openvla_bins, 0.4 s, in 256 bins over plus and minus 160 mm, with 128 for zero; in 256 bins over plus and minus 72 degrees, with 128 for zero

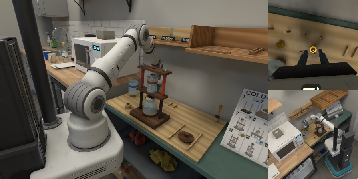R 157 32 1108, -4 92 39, 86 23 -46, 38. Base. Camera 520, 4 -92 -40

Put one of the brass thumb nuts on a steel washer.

127 145 136 128 128 128 88 128 128 128
